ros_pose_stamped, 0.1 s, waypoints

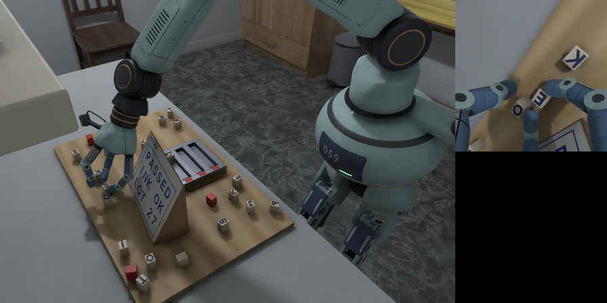R 605 -229 855, 50 3 -86, -86 -6 -50, 35, tips 0 -26 146, 22 13 147, -23 13 147. Base. Camera 723 435 1429, -45 -64 -62, -82 58 0
pose: {position: {x: 0.6051, y: -0.2290, z: 0.8552}, orientation: {x: -0.707, y: 0.658, z: -0.178, w: 0.189}}
gripper: {position: 0.0353}
thumb: {thumb_x: 0.0000, thumb_y: -0.0255, thumb_z: 0.1464}
index: {index_x: 0.0219, index_y: 0.0129, index_z: 0.1469}
middle: {middle_x: -0.0226, middle_y: 0.0129, middle_z: 0.1471}
base: {forward: 0.0000, left: 0.0000, turn_left: 0.000}

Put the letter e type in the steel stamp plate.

pose: {position: {x: 0.6055, y: -0.2294, z: 0.8474}, orientation: {x: -0.707, y: 0.658, z: -0.179, w: 0.190}}
gripper: {position: 0.0355}
thumb: {thumb_x: 0.0000, thumb_y: -0.0252, thumb_z: 0.1465}
index: {index_x: 0.0221, index_y: 0.0132, index_z: 0.1467}
middle: {middle_x: -0.0226, middle_y: 0.0131, middle_z: 0.1467}
base: {forward: -0.0001, left: -0.0002, turn_left: 0.000}
